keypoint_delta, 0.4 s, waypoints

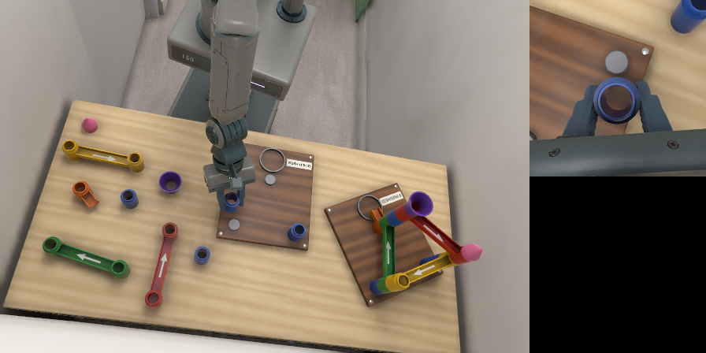R 79 933 297, 14 89 -44, -95 0 -30, 36. Base. Camera 1769, 16 92 37, 99 -17 0

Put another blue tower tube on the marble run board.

R505505485491500497509500503 B500500499
